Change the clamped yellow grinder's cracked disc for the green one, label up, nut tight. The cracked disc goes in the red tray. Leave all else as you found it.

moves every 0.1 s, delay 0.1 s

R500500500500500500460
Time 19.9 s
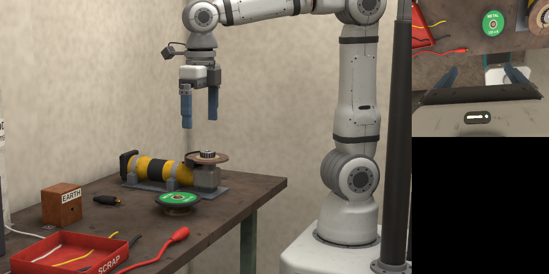C512 R498559573500600500545500589110e588493594

R500502505500506500460
R501504513500516500460
R502508525500529500460
R503511534500541500460
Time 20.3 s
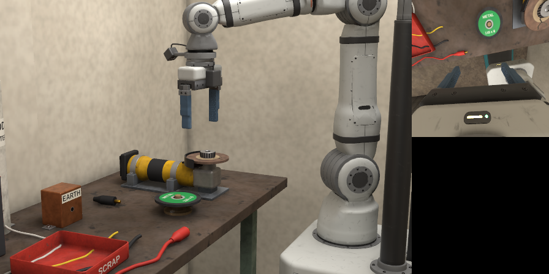C512 R498561578500600500563500578089e589493594

R503514541500549500465
R503514544500553500500
R504514544501554500500
R504514544501554500500
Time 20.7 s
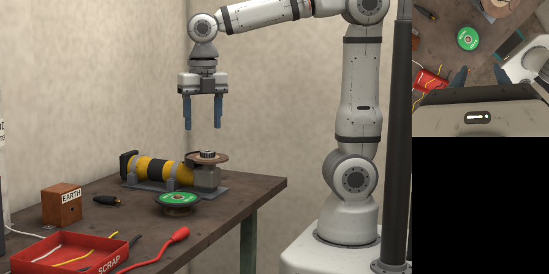C512 R499567595500600499599500516054e591493594

R504515544501553500500
R503515545500553500500
R503514545501554500500
R503514544501554500500
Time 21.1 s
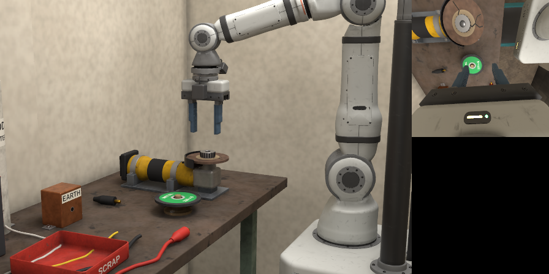C512 R500573614500600499582499443054e588493593

R503514543501553500500
R503514542501551500500
R503512536501543500500
R502509527501532500500
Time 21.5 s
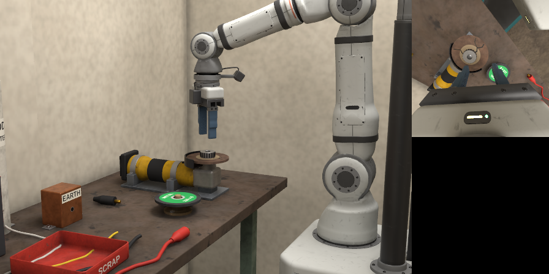C512 R501578630500600500525499403054e583493596

R501505516500519500500
R500502507500508500500
hold
hold
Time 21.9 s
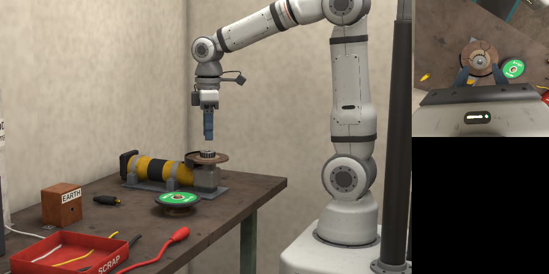C512 R501580635500600499508499400054e581493597

hold
R500501500
R500508500
R499516501
R499522501
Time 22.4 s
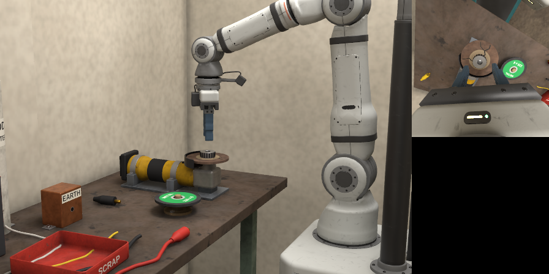C512 R501582635500600500508500400054e580493597

R499524501
R500522501
R500517501500501500460
R500509500500501500460
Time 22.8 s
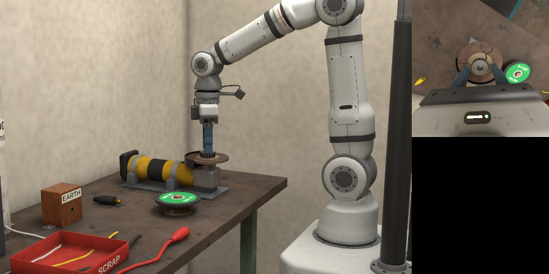C512 R501591635500600500508500400054e577493599

R500503499500500500460
R500499500501500501460
R500499500500500500490
R500499500500500500490
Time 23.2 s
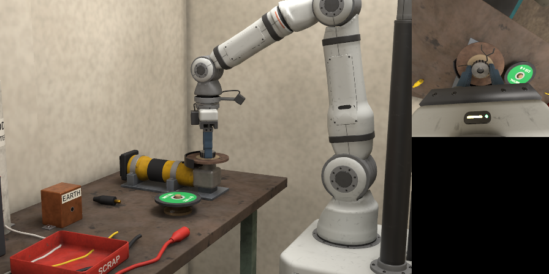C512 R501593635500600500508500400039e577493599

R500499500500496500490
R500499500500476500500
R500499500500453500500
R500499500500441500500
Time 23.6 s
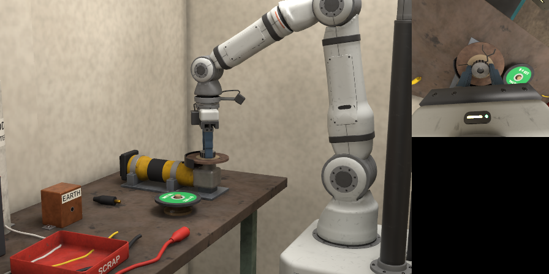C512 R501593635500600500529500404039e576493599

R500499500500439500500
R500499500500439500500
R500499500500438500500
R500499500500438500500
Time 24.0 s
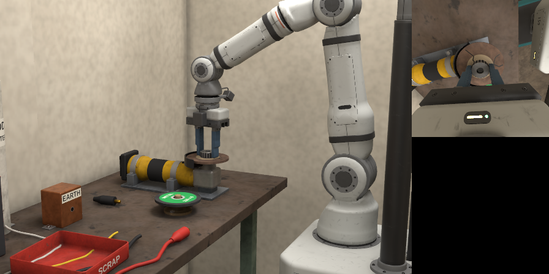C512 R501593635500600500592500460039e577493599

R500499500500438500500
R500498500500438500500
R500498500500438500500
R500497500500438500500
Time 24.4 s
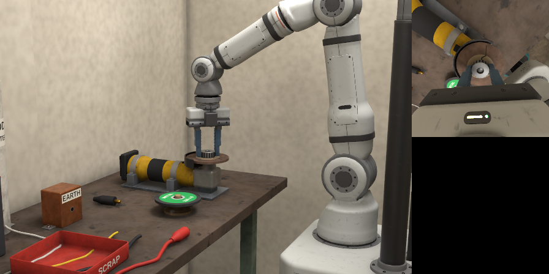C512 R501592635500600500589500545039e577493599

R500496500500439500500
R500496500500439500500
R500496500500438500500
R500496500500438500500
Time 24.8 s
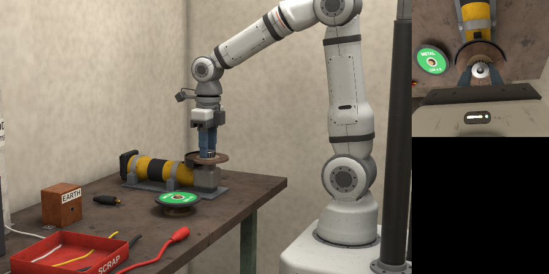C512 R501592635500600500524500597039e577493599

R500496500500438500500
R500496499500438500500
R500496499500438500500
R500496499500439500500
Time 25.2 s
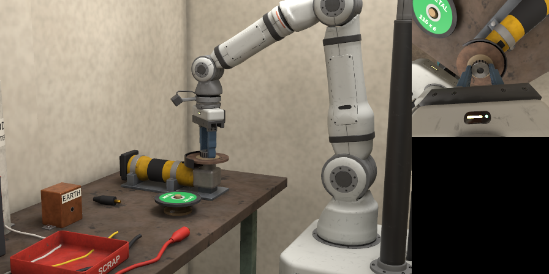C512 R501592635500600500440500580039e577493599

R500496499500439500500
R500496499500438500500
R500496499500438500500
R500496499500438500500
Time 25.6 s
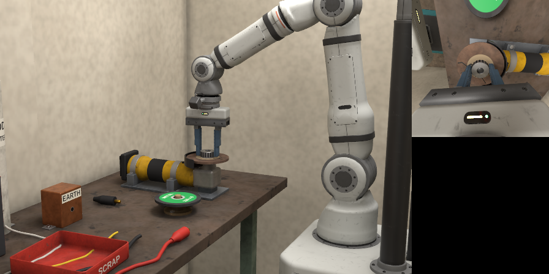C512 R501592635500600500400500506039e577493599

R500496499500442500500
R500496499500463500500
R500496499500485500500
hold
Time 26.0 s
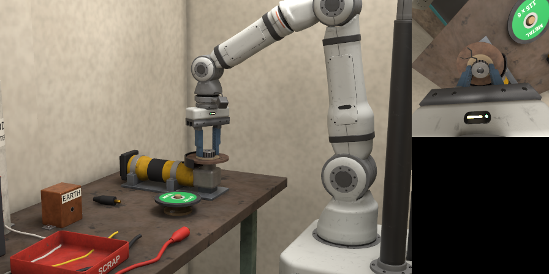C512 R501592635500600500417500444039e577493599

hold
R500496499500500500510
R500496499500500500509
hold
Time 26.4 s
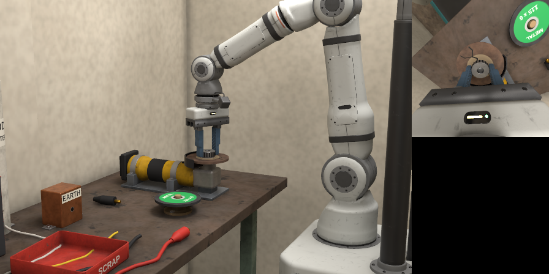C512 R501591635500600500418500443046e577493599

hold
R501501500500505500500
R501501500500525500500
R500500500500547500500
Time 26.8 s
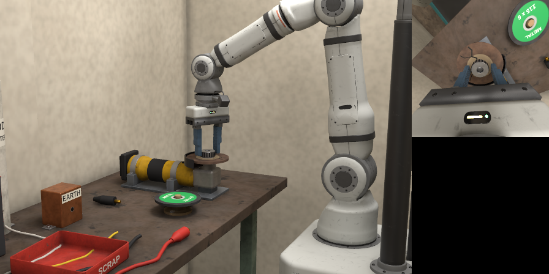C512 R501591635500600500411500454048e577493599

R500500500500559500500
R500500500500561500500
R501500500500561500500
R500500500500561500500
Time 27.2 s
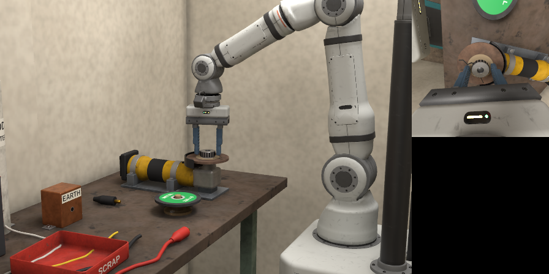C512 R501591635500600500407500536048e577493599

R500501500500562500500
R500500500500562500500
R500500500500562500500
R500500500500561500500
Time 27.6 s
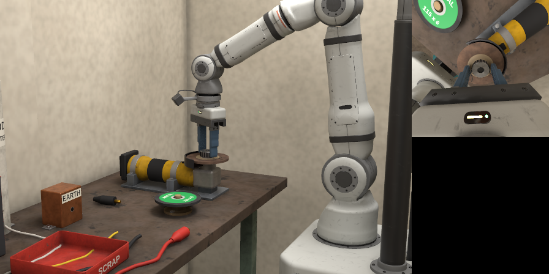C512 R501591635500600500468500595048e577493599

R500500500499561500500
R500500500499562500500
R500500500500562500500
R500500500500562500500
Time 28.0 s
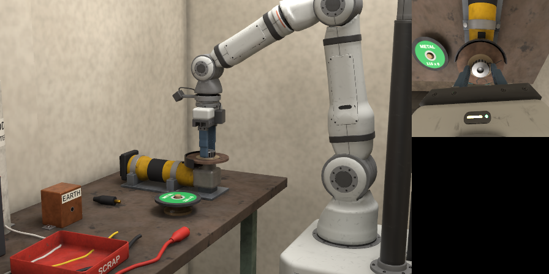C512 R501592635500600500552500585048e577493599

R500500500500561500500
R500500500500562500500
R500501500500562500500
R500500500500562500500
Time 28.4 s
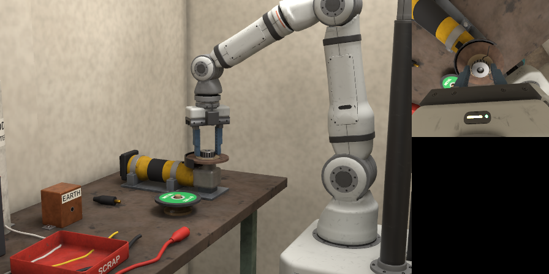C512 R501592635500600500599500515048e577493599

R500500500500561500500
R500500500500561500500
R500500500500562500500
R500500500500562500500
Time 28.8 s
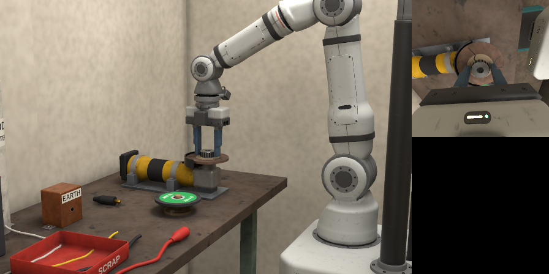C512 R501592635500600500575499434048e577493599

R500500500501561500500
R500500500501557500460
R500500500500538501460
R500500500500516501460
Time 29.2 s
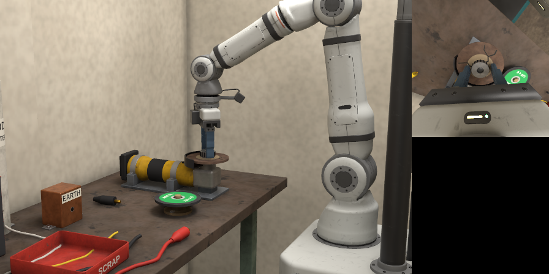C512 R501592635500600500510500400041e577493599

R500500500500503500460
R501500500500495500500
R501499500500475500500
R501498500500453500500
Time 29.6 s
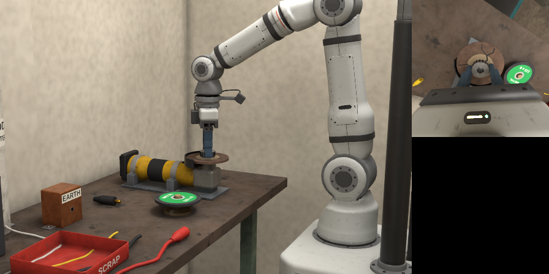C512 R501592635500600500520500402039e577493599

R501497500500441500500
R501496500500438500500
R500496500501438500500
R500496500501438500500
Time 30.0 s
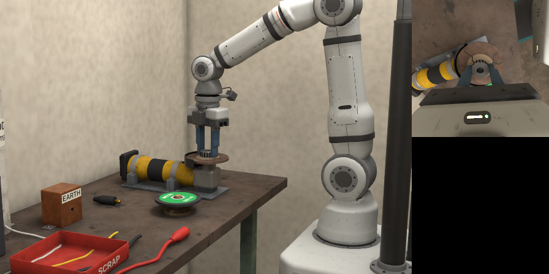C512 R501592635500600500587500450039e577493599

R500496500501438500500
R500496500500438500500
R500496500500438500500
R500496500500438500500
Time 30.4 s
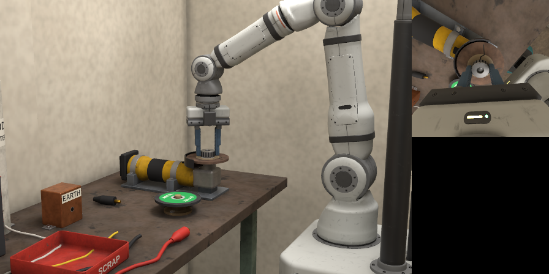C512 R501592635500600500594500535039e577493599

R500496500500438500500
R500496500500438500500
R500496500500439500500
R500496500500439500500
